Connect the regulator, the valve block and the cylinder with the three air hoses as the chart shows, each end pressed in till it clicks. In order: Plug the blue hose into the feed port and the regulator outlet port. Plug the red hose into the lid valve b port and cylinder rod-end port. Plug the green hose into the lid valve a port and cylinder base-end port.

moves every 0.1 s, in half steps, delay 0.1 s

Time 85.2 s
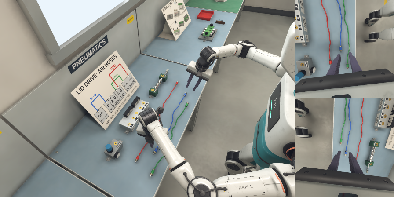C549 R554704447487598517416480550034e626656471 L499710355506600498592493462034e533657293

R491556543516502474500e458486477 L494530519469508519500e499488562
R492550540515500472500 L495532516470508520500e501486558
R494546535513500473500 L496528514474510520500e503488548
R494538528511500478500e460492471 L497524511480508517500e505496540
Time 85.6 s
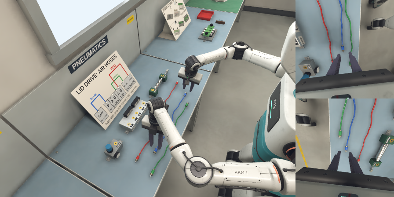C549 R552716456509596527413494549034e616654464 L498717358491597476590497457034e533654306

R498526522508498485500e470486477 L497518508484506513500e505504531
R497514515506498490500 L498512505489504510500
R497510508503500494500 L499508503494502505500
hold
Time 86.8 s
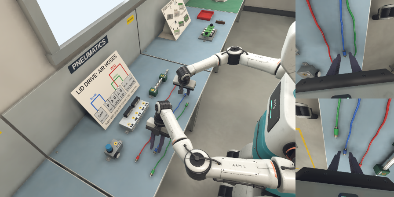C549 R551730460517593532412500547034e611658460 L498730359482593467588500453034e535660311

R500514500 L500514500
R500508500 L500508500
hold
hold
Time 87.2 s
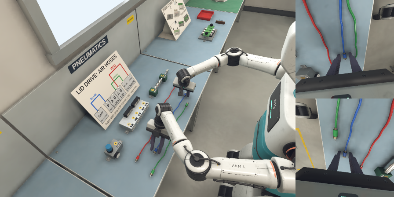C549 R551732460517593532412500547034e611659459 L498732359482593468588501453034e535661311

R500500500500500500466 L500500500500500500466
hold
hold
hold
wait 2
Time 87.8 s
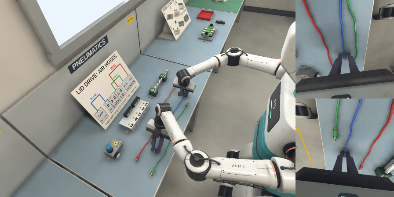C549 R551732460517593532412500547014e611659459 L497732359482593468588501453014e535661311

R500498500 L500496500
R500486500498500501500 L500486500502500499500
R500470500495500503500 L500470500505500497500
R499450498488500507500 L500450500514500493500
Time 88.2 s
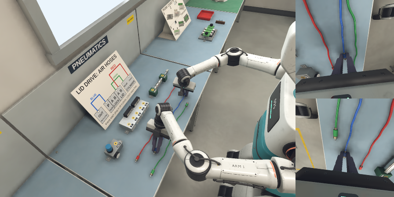C549 R551730460516594531412500547014e612657461 L498730359483593469588501453014e535659309

R499436498479500511500 L501436502521498489500
R501438497477500512500 L501438502522498486500
R499448498481500510500 L502448504519500488500
R498460496484500508500 L502462504516500492500
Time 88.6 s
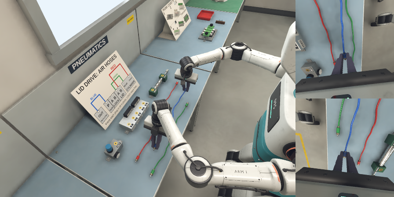C549 R551718459508598518412499547014e619652467 L498717359491598483589500454014e533654301

R497470495488500507500 L502470504511500494500
R498484496 L501484502505500497500
L501496502
hold
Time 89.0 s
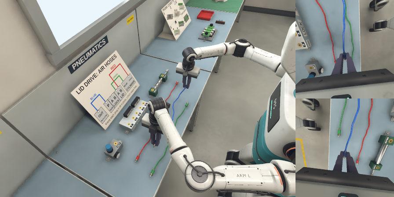C549 R551712459505599510412499547014e621651468 L498712360494599490589501454014e533653299

hold
hold
hold
B501500501
B510500508
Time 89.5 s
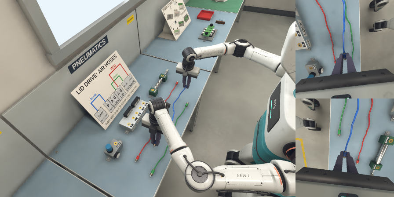C549 R550712459505599510412499547014e620651468 L498712360494599490589501454014e533653299

B525500521
R496502500 B538501533
R493504499 L495504498501500497500 B543502537
B538501531
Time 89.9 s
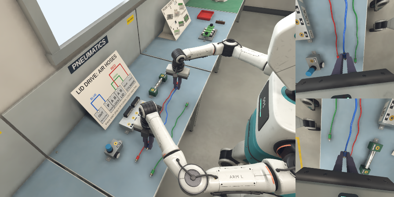C549 R527713456504599511408499539014e596651471 L484713353495599489592500462014e524653294

L502498499 B523500519
R505498502 L503496503
hold
hold
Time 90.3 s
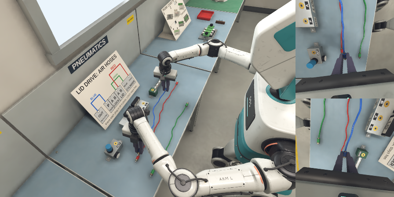C549 R519712454503599511407499536014e587651472 L479712350496599489594500465014e520653293

hold
hold
hold
hold
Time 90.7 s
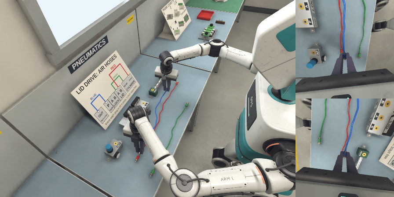C549 R519712454503599511407499536014e587651472 L479712350495599489594500465014e521653293

hold
R493498494495502504500 L494500502507496502500
R486498486490504508500 L491498505514490503500
R481496477485508512500 L486496508521484505500
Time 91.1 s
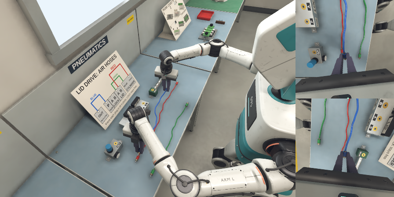C549 R518712453501600507407498538014e588651472 L478712350495600494595503468014e521653291

R475496473480510516500 L483496511527480505500
R472494470479508517500 L480496510530480506500
R471494468478508515500 L480496510528480506500
R472496470479510517500 L481494512528480506500
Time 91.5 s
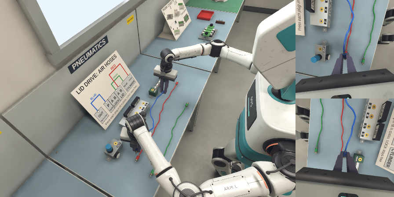C549 R512711446489599492411494545014e590654474 L473711353489598514598513485014e523656282

R472496470479510517500 L481496512530480506500
R471496468479508517500 L478494510530478506500
R470496466479508517500 L478496509530478506500
R471496468480510516500 L480496510528480506500
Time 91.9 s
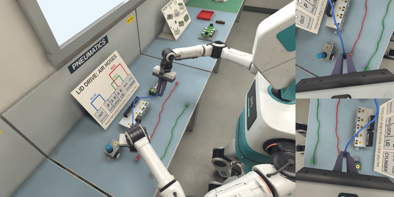C549 R505710439476595478415491552014e593658475 L469710355481593533598518504014e526660273

R468496467480510516500 L480496510528480506500
R469496465479510517500 L478496510528480506500
R468496465479510517500 L476498509528480506500
R467496463479510517500 L476496511528480506500
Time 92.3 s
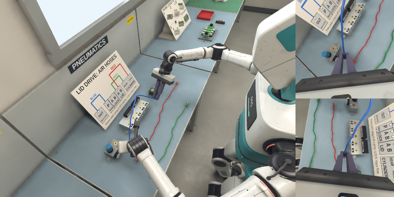C549 R498709432463587466421490560014e595662475 L464709357471583548595520524014e530665266

R466498462479508517500 L478498510528480506500
R465498460479508517500 L478498509528478506500
R464496460479510517500 L476498509528478506500
R463498459479510517500 L476498511531480508500
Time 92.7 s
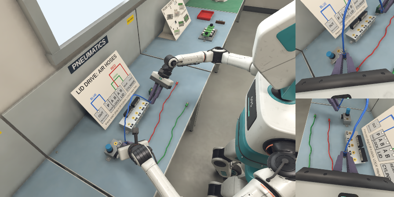C549 R491709423451575456427491567014e595668474 L459709359458570558589517543014e534669262

R460498457479510519500 L475500512531480508500
R457498454479510519500 L475500512528480506500
R455500451477510517500 L473500514528480506500
R453500449477510517500 L472502515528478506500
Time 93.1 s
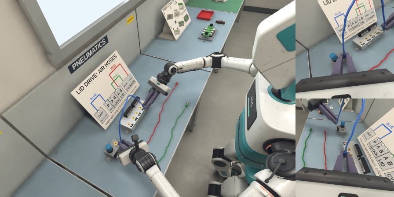C549 R481708413438560449433494574014e594675470 L453709362446554565580510559014e537675260

R447500445479512517500 L470504516528478506500
R439504442479512519500 L467508519526482507500
R434508444479510519500 L467512519521484505500
R436514462483508513500 L472516517511490502500
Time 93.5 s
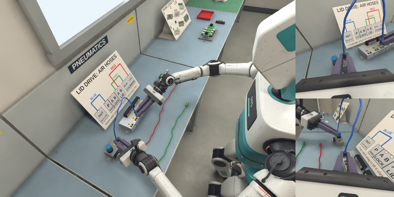C549 R468709400427542445439498579014e589684460 L446710366435538565571500571014e540685266

R443518479488506509500 L478518515
R460522492 L488516509
R482522498 L497512503
R494512502 L500508500
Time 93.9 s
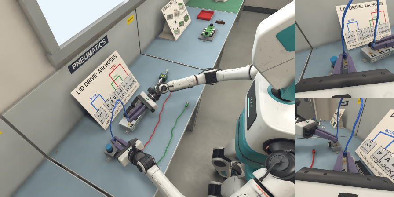C549 R459714398425536445441500581014e584687451 L443714368434537565570500572014e539687269

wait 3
R500500500
hold
hold
R500508500 L500506500501500502500
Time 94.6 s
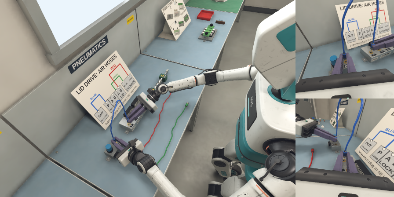C549 R459714398425536445441500581014e584687450 L443714368434537565570500572014e539687270

R500514500 L500512500501500504500
R500516500 L500514500
R500512500 L498510501
R500512500 L500512500
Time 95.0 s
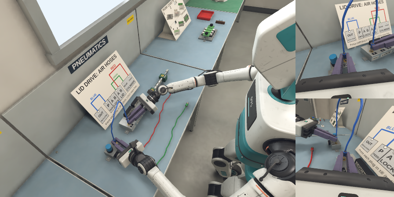C549 R459717398425536445441500581014e584688449 L443717368433536565570500572014e540689270

R498512501 L500514500499500498500
R500516500502500499500 L500516500
R500522500503500497500 L499522498497500497500
R501528502 L499528498
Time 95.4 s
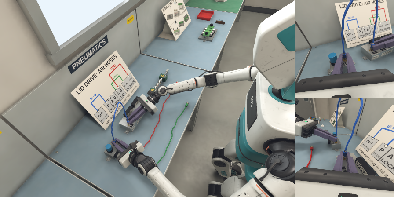C549 R459718398424536446442500581014e584689448 L443718368433536565570500572014e540689271

R501534502502500495500 L501532497494500496500e496498501
R501538502503500492500 L501538497493500494500e496498501
R501544502505500492500 L501544497e497500503
R501548502 L500548496495498491500
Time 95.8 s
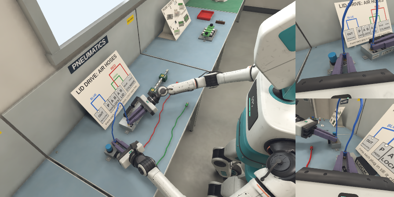C549 R459719398424536446442499581014e584689447 L443719368433535565570501571014e540689271

R501550502 L500550496492498490500
L501542497
L501542497493500492500
R501534502503500492500 L501532497495500493500
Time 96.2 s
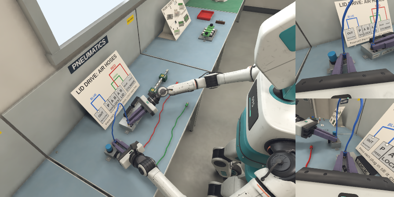C549 R459720398424535446442500581014e584690447 L443720368433535565570501572014e540690271

R501524502502500495500 L499522498496500495500
R500514500503498497500 L499512498497500497500
R500506500501498497500 L499504498499500498500
R500500500 L500498500
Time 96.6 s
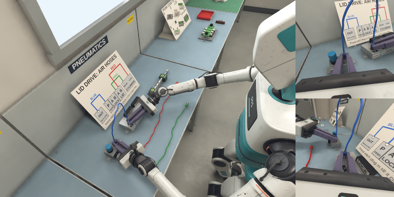C549 R459720398424536445441500581014e584690447 L443720368433535565570500572014e540690270

R500496500500500500500 L500494500500500500500
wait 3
R500496500501500502510 L500494500501500502510
R500496500501500502508 L500494500501500502508
hold
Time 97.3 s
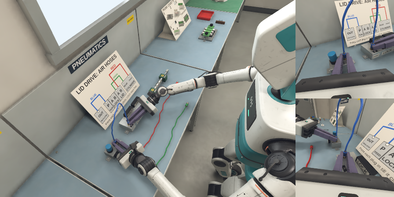C549 R459720398424536445441500581014e584690448 L443720368433536565570500572014e540690270

hold
hold
R502504499
R503502501 L501504497
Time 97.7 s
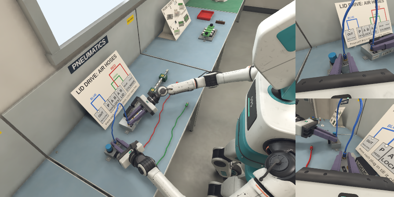C549 R459719398424535445441499581022e584690448 L443719368433535565570500572022e540690270

R515494511503500497500 L509498490495502498500
R532486522506498493512 L517490483489506498500
R547480538513496489500 L520488484480512497500
R555480548521492481500 L518490485472518494500
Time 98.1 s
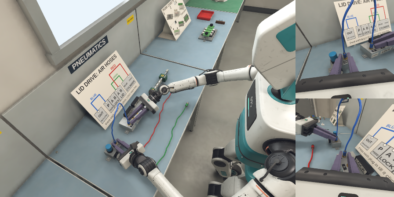C549 R464717401426540446441499580022e588686457 L445718366435540565572504569022e539684266

R558486557524492478500 L517490483467520493500
R559490559524492478500 L520492484467520493512
R557494560524492478500 L520494486467520493500
R555494560524492478500 L518492485467518493500
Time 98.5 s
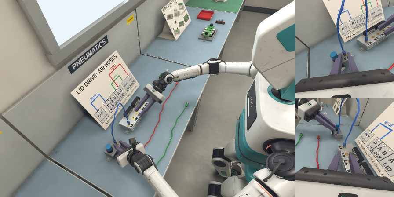C549 R476714414436559451436494577034e592676468 L449716362447558562582515556022e534672264

R556496562524492478500 L518494485468518495500
R556496562524492478500 L518496487468520495500
R555498560524492478500 L518494487466520494500
R553500561524490478500 L521494488466518494500
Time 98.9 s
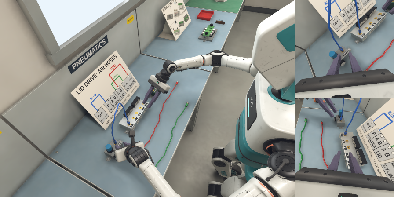C549 R488713427449577461431491572034e595667474 L453714359458574552589524538034e530666267

R554500563524492478500 L521496488467518493500
R554500563524492478500 L520500486467518493500
R554498563526492477500 L521498488468518495500
R554500563526492477500 L522500490468518495500
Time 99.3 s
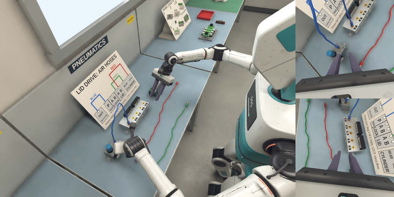C549 R500713441464589473425490565034e597661477 L458713356468587537594527519034e526660273

R554500563524492478500 L522500490467518493500
R554502563524494478500 L522502490467518493500
R552502564524494478500 L522502491467520493500
R553502561524492478500 L524504489466520494500
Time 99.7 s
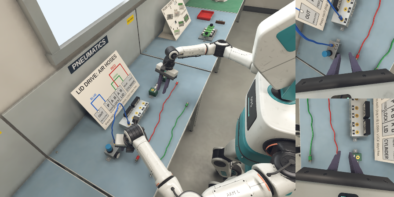C549 R512713455480597489420490560034e598656479 L463714354476595519597525499034e523656282

R553504561524492478500 L522506490466518496500
R554506563524494478500 L522506490468518495500
R552506564524494478500 L522508490468518495500
R551510562524492478500 L520510490468518495500
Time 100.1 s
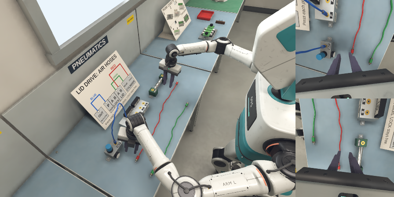C549 R524714469496600506416493554034e600653480 L468715351481598498596518479034e521653291

R551514562524492480500 L519514493467518493500
R551516560524494480500 L517514494467518493500
R545518551521494481500 L513514495471516496500
R535518540518494485500 L509514495478512498500
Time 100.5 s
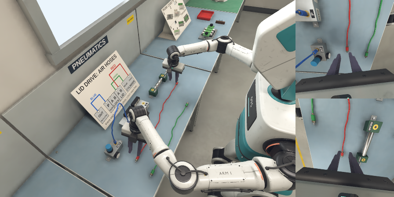C549 R535717482511596524412498548034e602653481 L472718350484596476593506463034e520652302

R525514527513496489500 L507510497484508498500
R515508516508498493500 L504506499490506497500
R507504508
R501502502 L500502500
